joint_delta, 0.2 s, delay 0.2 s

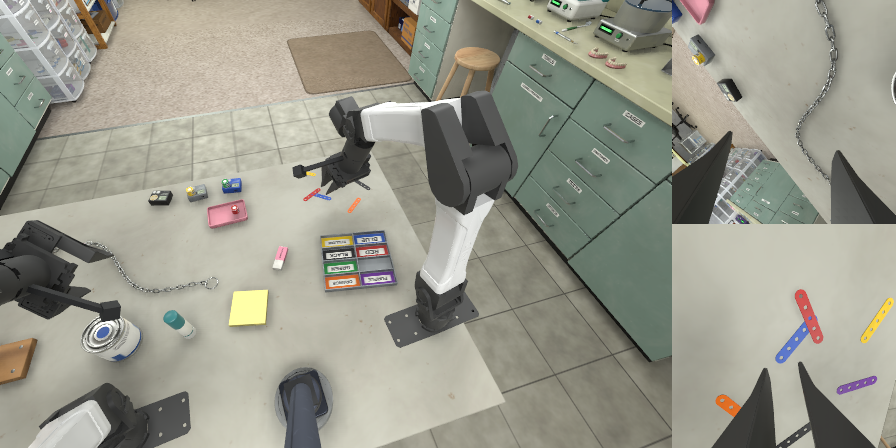R joints 8 9 110 40 86 85, 435 -191 70, 33 12 -94, 91 21 35, 22. L joints -14 -37 134 42 76 32, 306 294 147, 68 -8 -73, -45 74 -50, 75. Camera -90 -26 638, 57 -21 -80, -34 -94 0

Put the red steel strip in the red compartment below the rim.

R535659297650532452500
